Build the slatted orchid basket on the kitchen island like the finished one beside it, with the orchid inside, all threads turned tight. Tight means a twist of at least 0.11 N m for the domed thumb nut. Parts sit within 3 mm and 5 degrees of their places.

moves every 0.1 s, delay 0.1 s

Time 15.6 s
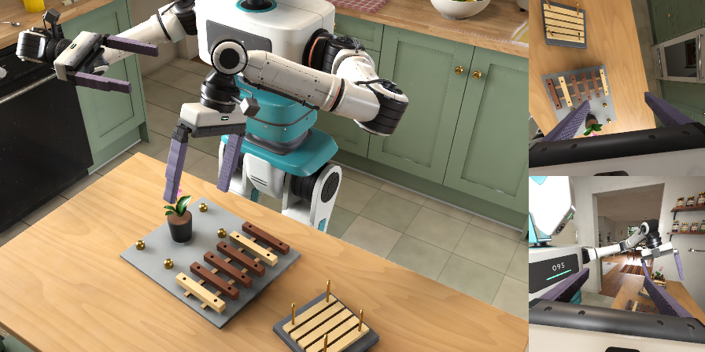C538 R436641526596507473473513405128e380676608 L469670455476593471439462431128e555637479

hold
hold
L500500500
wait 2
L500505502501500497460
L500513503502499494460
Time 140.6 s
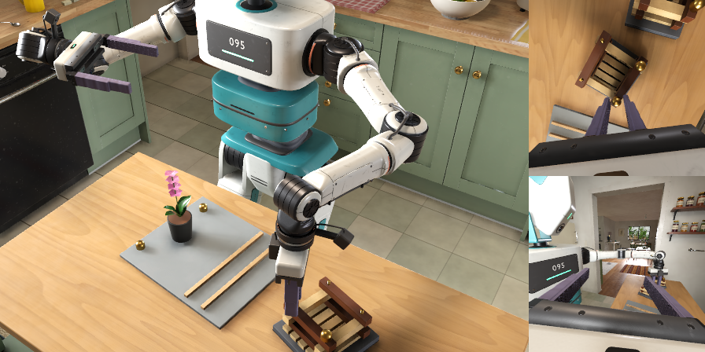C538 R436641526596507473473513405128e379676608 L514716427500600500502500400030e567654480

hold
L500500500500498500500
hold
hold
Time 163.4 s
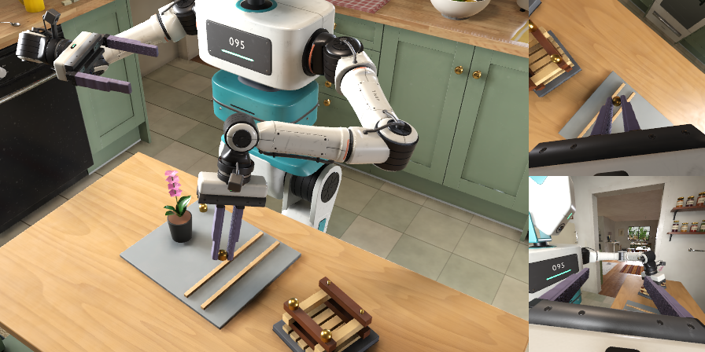C538 R436641526596507473473513405128e379676608 L481708451484595474405478478019e565658480

L551497479506461506500
L551496479506462505500
L550496479507462504500
L550496479508461504500
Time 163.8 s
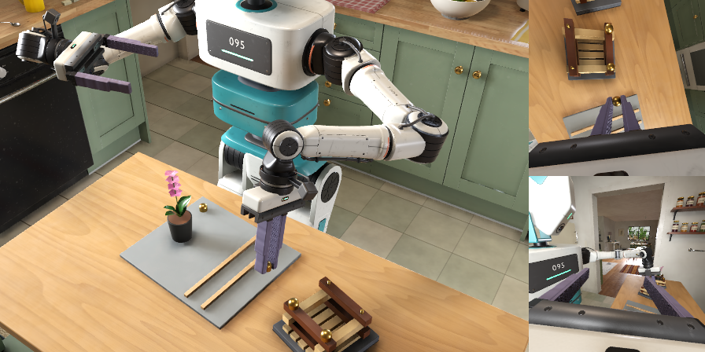C538 R436641526596507473473513405128e379676608 L506706441490596476441474423019e582657486

L549496479508461504500
L549496479508462503500
L548497479509463502500
L545497480510464501500
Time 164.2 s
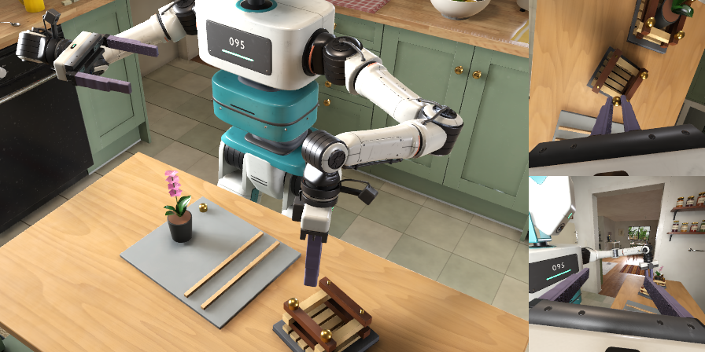C538 R436641526596507473473513405128e379676608 L528705432496599484495484401019e587655489

L541500481511467500500e494494496
L533508485509473499500e493496496
L524516489506480499500e494503497
L513519494503489499500e498506500
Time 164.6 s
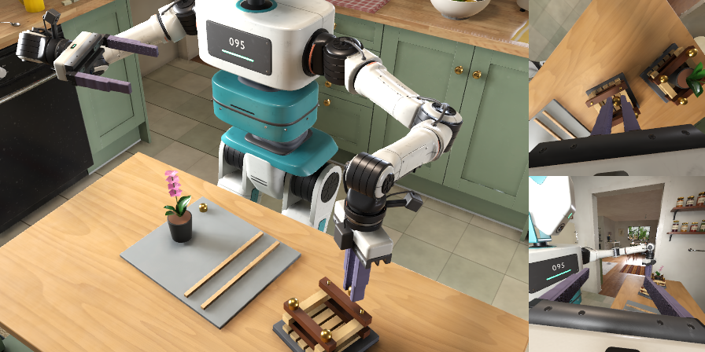C538 R436641526596507473473513405128e379676608 L544706424499600499540499408019e584655487

L505516498
L501509500
hold
hold
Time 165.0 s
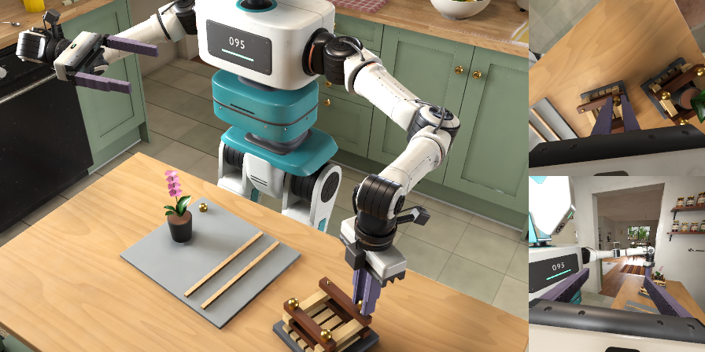C538 R436641526596507473473513405128e379675608 L547712423500600500545500411019e584656487

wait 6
L499501500
L499502499
L500503499
L500503500
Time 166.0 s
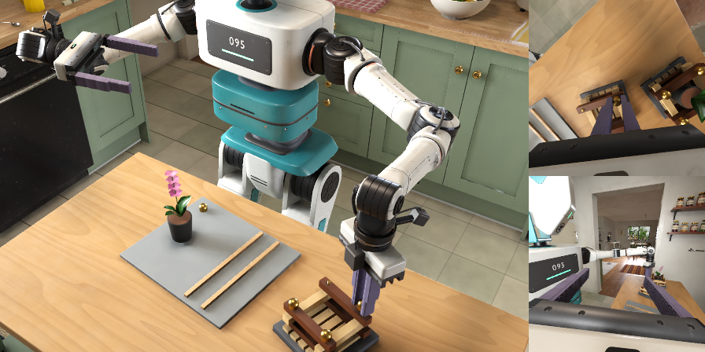C538 R436641526596507473473513405128e380676608 L546712423500600500545500411019e584656487

L500503501
L500504500
L500505500
L500505500
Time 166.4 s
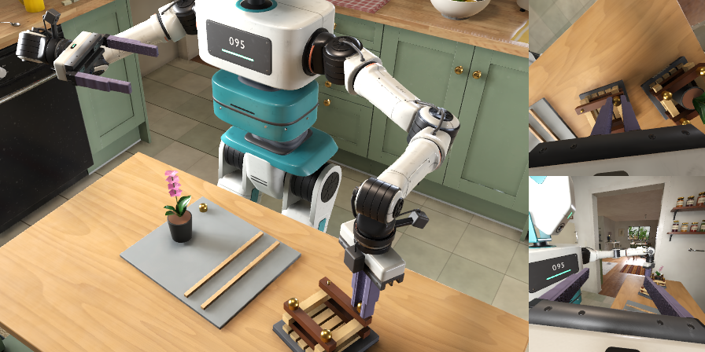C538 R436641526596507473473513405128e380676608 L546714423500600500545500411019e584656487

hold
hold
L500500500500525500500
L500500500500550500500
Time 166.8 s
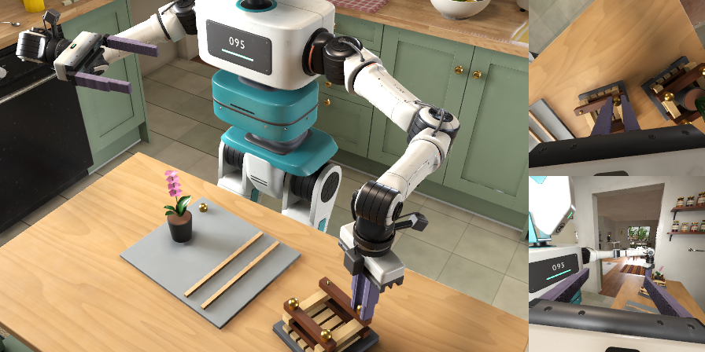C538 R436641526596507473473513405128e380676608 L546715423500600500541500409019e584657487

L500500500500559500500
L500500500500559500500
L500500500500560500500
L500500499500560500500
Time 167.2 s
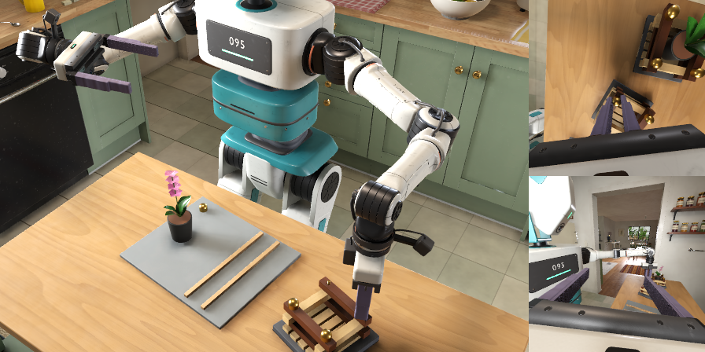C538 R436641526596507473473513405128e380676608 L546715423500600500457500410019e584657487

L500500499500560500500
L500500499500560500500
L500500499500560500500
L500500499500560500500
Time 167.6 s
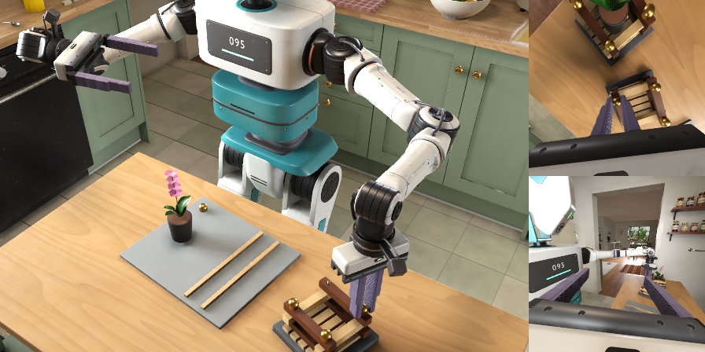C538 R436641526596507473473513405128e380676608 L547715424500600500403500478019e585657488

L499500499500560500500
L499500499500560500500
L499500499500560501500e501496500
L499500499500560501500
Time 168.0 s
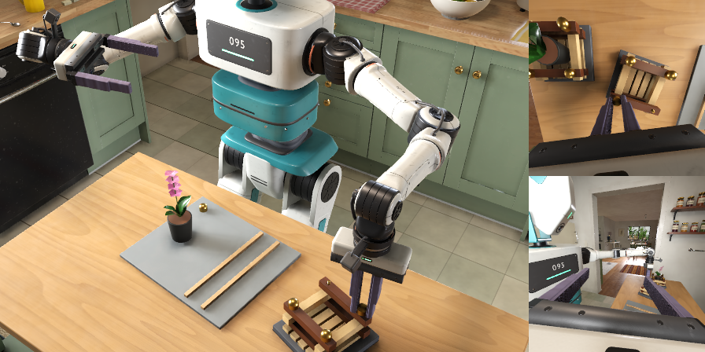C538 R436641526596507473473513405128e379676608 L547715424500600500422500562019e585656488

L499500499500560500500
L498500499500560500500
L498500499500561500500
L498500500500561500500
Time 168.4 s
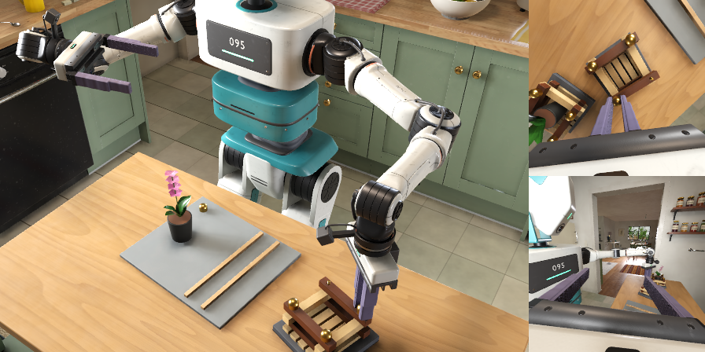C538 R436641526596507473473513405128e379676608 L547715423500600500500500600019e585656488

L498500500500560500500
L498500500500560500500
L498500500500560500500
L499500500501560500500
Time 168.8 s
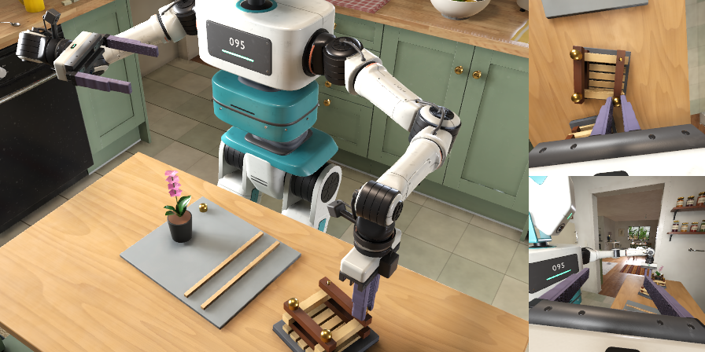C538 R436641526596507473473513405128e379676608 L547715423500600500578500562019e585656488

L499500500500561500500
L499500500500557500512
L499500501500535500500
L499500501500513500500
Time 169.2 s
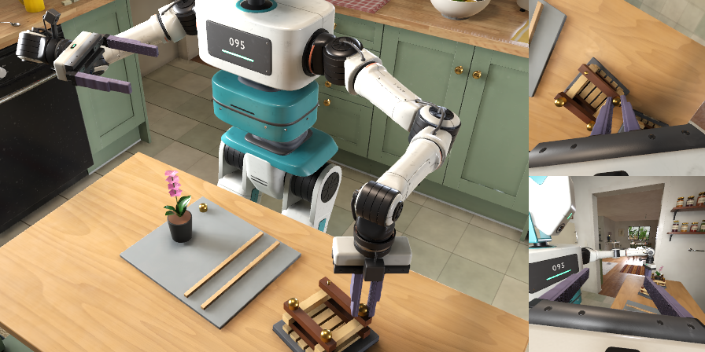C538 R436641526596507473473513405128e379676608 L547715423500600500599500484019e585656488

hold
hold
hold
hold
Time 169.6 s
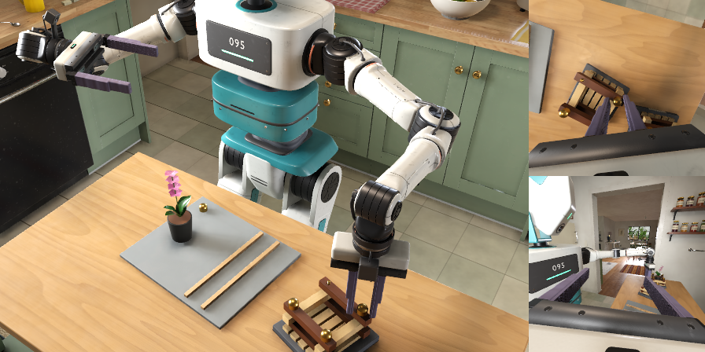C538 R436641526596507473473513405128e379676608 L546715423500600500598500479031e585656488

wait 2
L500500500500475500500
L500500500500450500500e500496499
L500500500500441500500
L501500499500440500500
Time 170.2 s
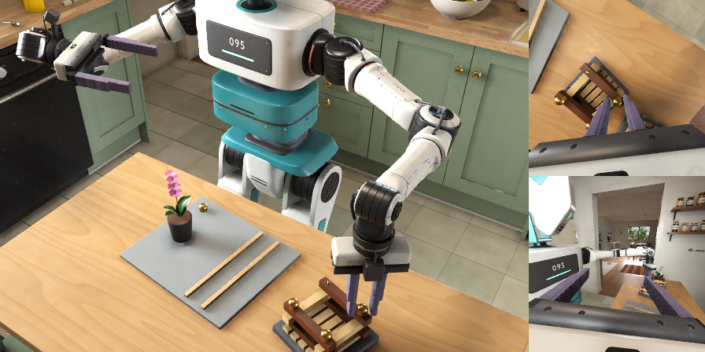C538 R436641526596507473473513405128e379676608 L546715423500600500597500526031e585655488

L500500500500440500500
L500500500500440500500
L500500500500440500500
L500500500500440500500
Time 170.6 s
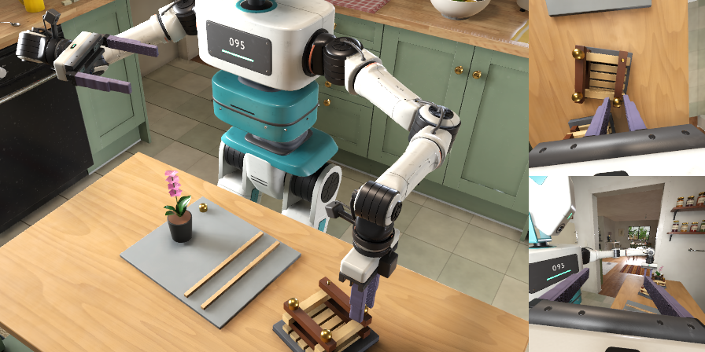C538 R436641526596507473473513405128e379676608 L547715423500600500540500592031e585655487

L500500500500440500500
L500500500500440500500
L500500500500440500500
L500500500500440500500
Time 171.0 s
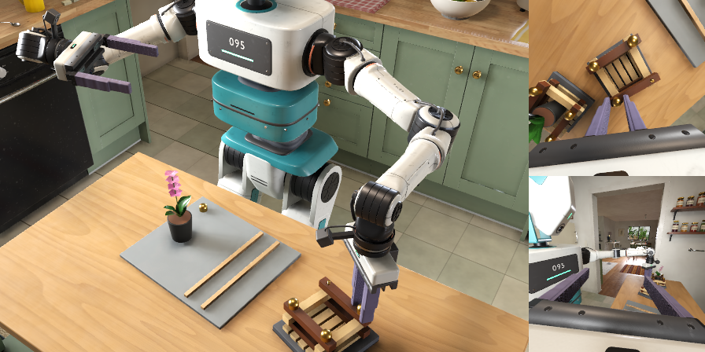C538 R436641526596507473473513405128e379676608 L546715423500600500463500593031e584656487

L500500500500440500500
L500500500500440500500
L500500500500440500500
L500500500500440500500e501497500
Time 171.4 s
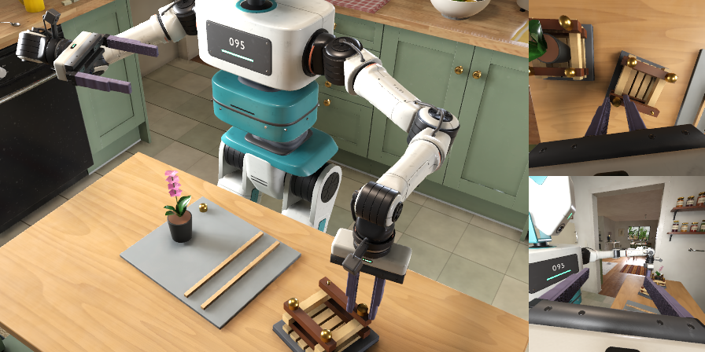C538 R436641526596507473473513405128e379676608 L546715423500600500402500518031e584657487

L500500500500440499500
L500500500500440499500
L500500500500440500500
L500500500500440500500
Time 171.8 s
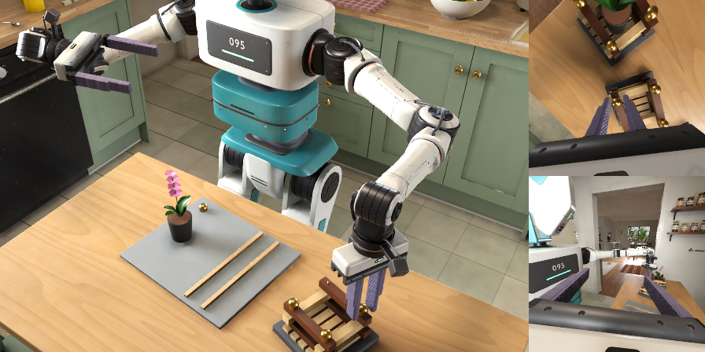C538 R436641526596507473473513405128e379676608 L546715423500600500424500435031e584656487

L501500500500440500500
L500500500500440500500
L500500500500440500500
L500500500500444500469
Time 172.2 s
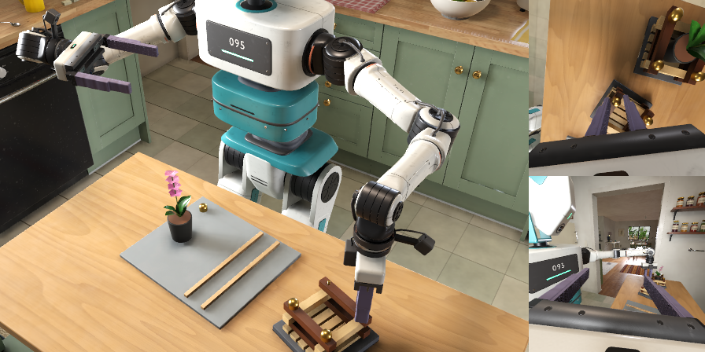C538 R436641526596507473473513405128e379676608 L546715423500600500504500400031e585657488

L500500500500464500500
hold
hold
L500500500500500500500
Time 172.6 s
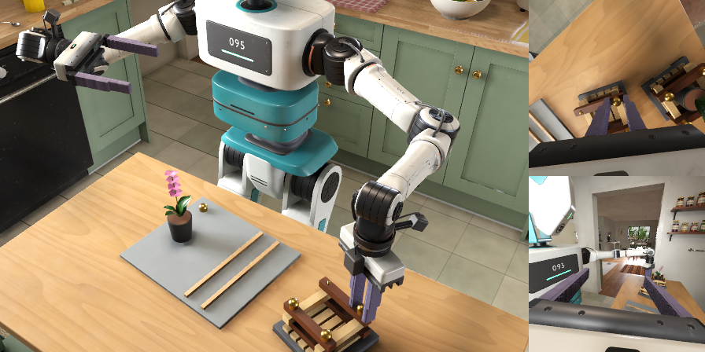C538 R436641526596507473473513405128e379676608 L547715423500600500545500411020e585657488

hold
hold
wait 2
L500500500500525500500
L500500500500550500500
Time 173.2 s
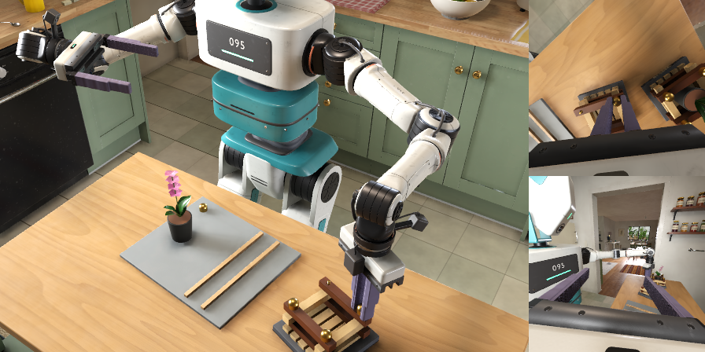C538 R436641526596507473473513405128e379676608 L547715423500600500542500409019e585657488

L500500500500559500500
L500500500500560500500
L500500500500560500500e500495499
L500500500500560500500
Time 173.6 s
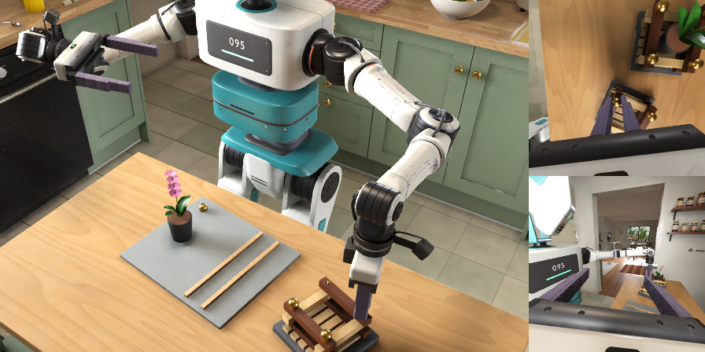C538 R436641526596507473473513405128e379676608 L547715423500600500447500415019e585656488

L500500499500560500500
L500500499500560500500
L500500499500560500500
L499500499500560500500
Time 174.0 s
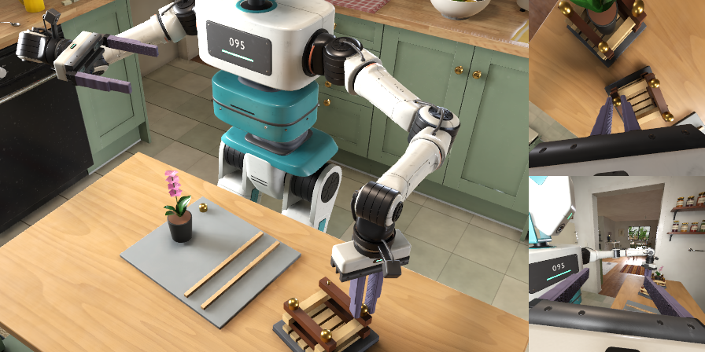C538 R436641526596507473473513405128e379676608 L547715424500600500401500489019e585656487

L499500499500560500500
L499500499500560500500
L499500499500560501500
L499500499500560501500
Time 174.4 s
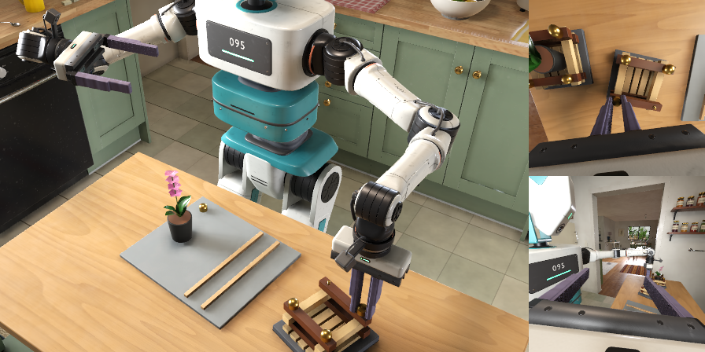C538 R436641526596507473473513405128e379676608 L547715423500600500429500571019e585656487

L499500499500560501500
L499500499500561501500
L499500500500561501500
L499500500500560500500
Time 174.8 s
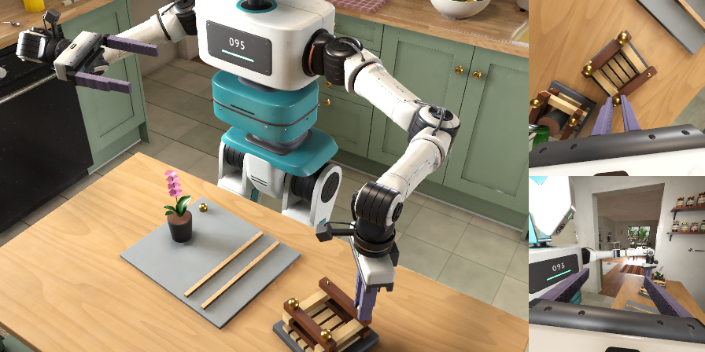C538 R436641526596507473473513405128e379676608 L547715423500600500512500599019e585656487

L499500500500560500500
L499500500500560500500e500495499
L499500500500560500500
L499500500500560500500
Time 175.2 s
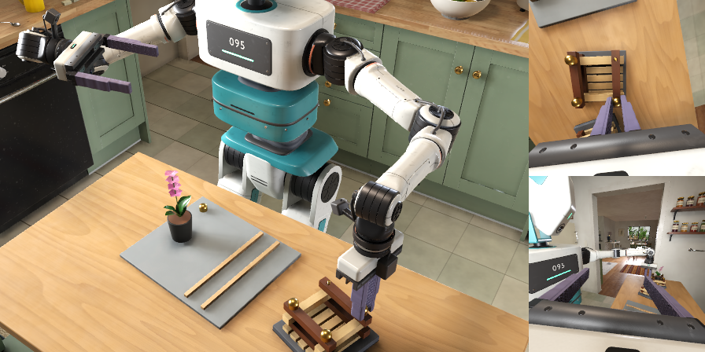C538 R436641526596507473473513405128e379676608 L547716423500600500578500562019e585655488

L499500500500560500500
L499500500500556500512
L499500500500536500500
hold
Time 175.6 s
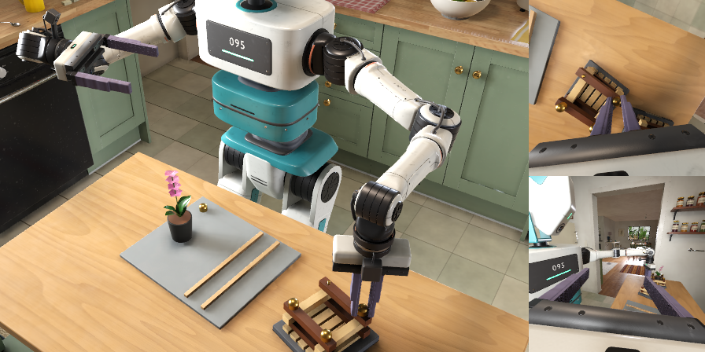C538 R436641526596507473473513405128e379676608 L547716423500600500598500481019e585655488

L499500500501502500500
hold
L501500500
hold
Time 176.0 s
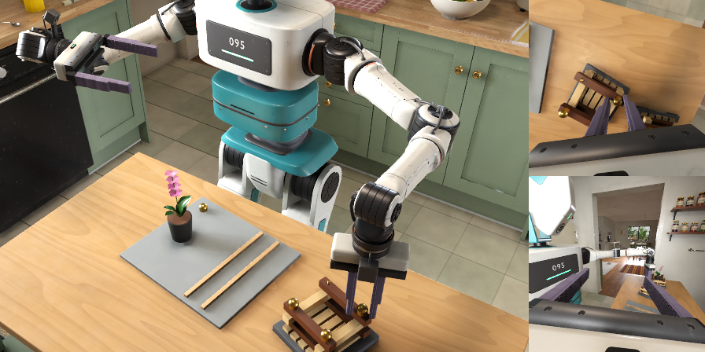C538 R436641526596507473473513405128e379676608 L546716423500600501598500479031e584655487

hold
hold
L500500500499475500500
L500500500499450500500
L500500500500441500500
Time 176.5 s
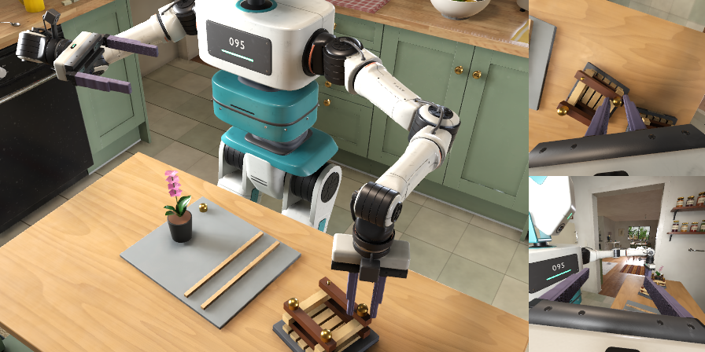C538 R436641526596507473473513405128e379676608 L546715423500600500600500504031e585655488

L500500500501440500500
L500500500500440500500
L500500500500440500500
L500500500500440500500
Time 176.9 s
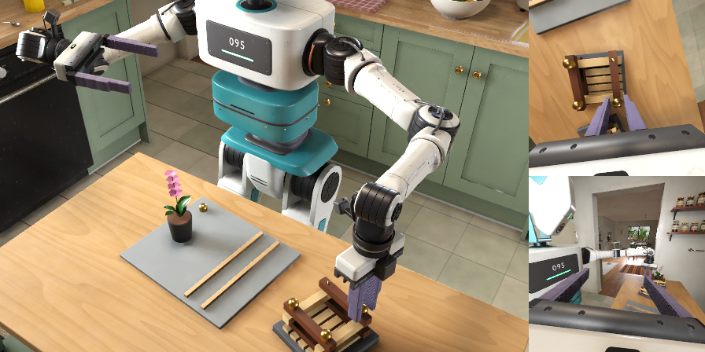C538 R436641526596507473473513405128e379676608 L546716423500600500568500573031e585656487

L500500500500440500500
L500500500500440500500
L500500500500440500500e501496500
L500500500500440500500
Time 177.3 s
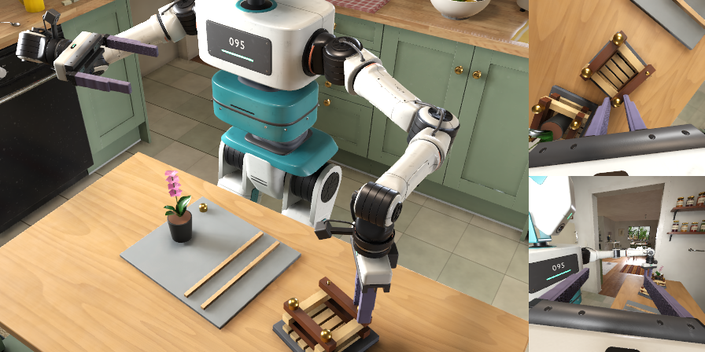C538 R436641526596507473473513405128e379676608 L546715423500600500485500599031e584656487

L500500500499440500500
L500500500500440500500
L500500500500440500500
L500500500500440500500
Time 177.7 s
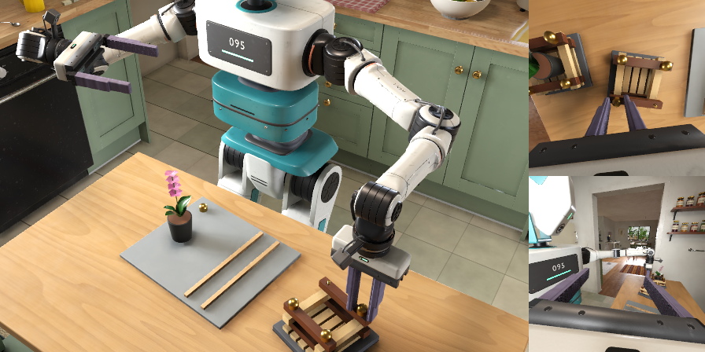C538 R436641526596507473473513405128e379676608 L546715423500600500408500540031e585656487

L500500500500440500500
L500500500500440500500
L500500500500440500500
L500500500500440500500
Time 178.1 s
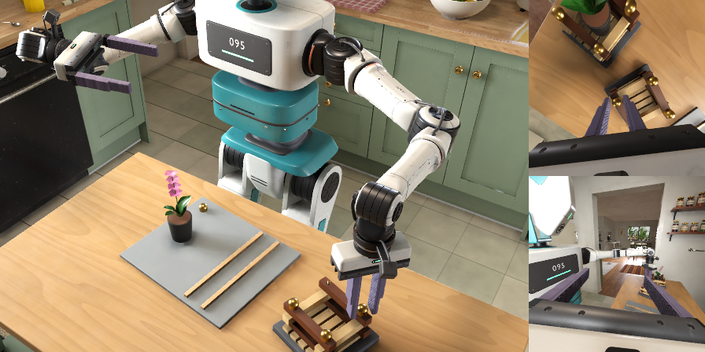C538 R436641526596507473473513405128e379676608 L546716423500600500412500453031e585656488

L500500500500440500500
L500500500500440500500
L500500500500440500500
L500500500501440500500
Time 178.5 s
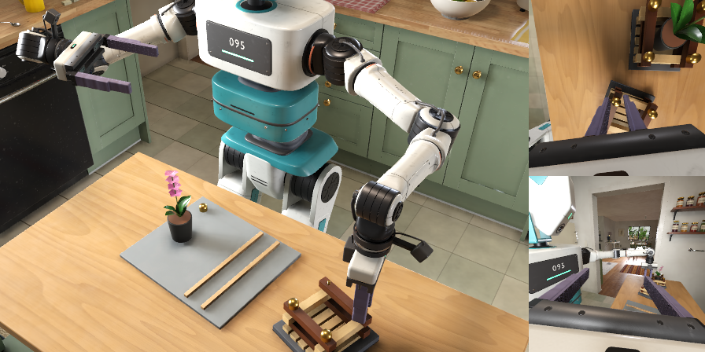C538 R436641526596507473473513405128e379676608 L546715423500600499482499402031e585657488

L500500500501444500469
L500500500500465500500
L500500500500487500500
hold
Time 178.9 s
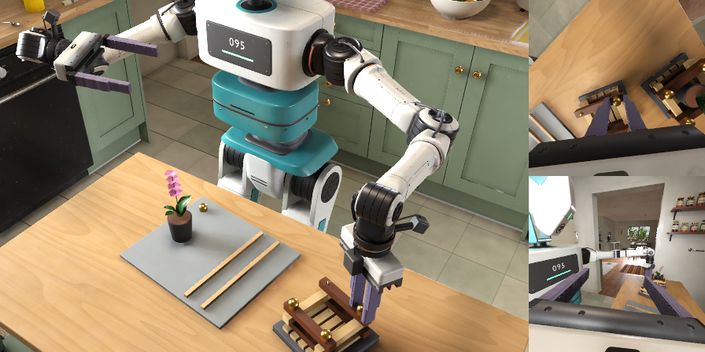C538 R436641526596507473473513405128e379676608 L546715423500600500545500411030e585657487

hold
hold
hold
L500500500500525500500
L500500500500550500500e501495500
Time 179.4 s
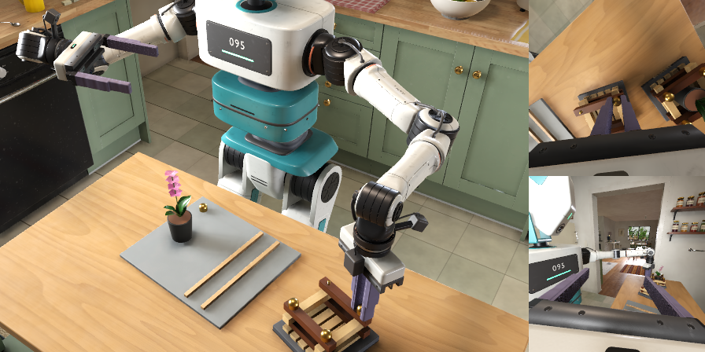C538 R436641526596507473473513405128e379676608 L546715423500600500542500409019e584657487

L500500500500559500500
L500500500500560500500
L500500500500560500500
L500500500500560500500
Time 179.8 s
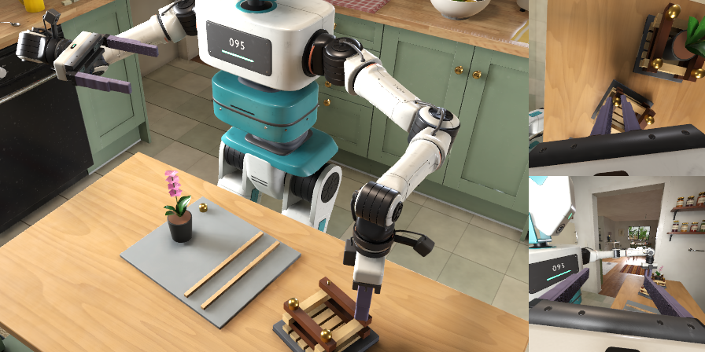C538 R436641526596507473473513405128e379676608 L546716423500600500456500410019e585656487

L500500499500560500500
L500500499500560500500
L500500499500560500500
L499500499500560500500
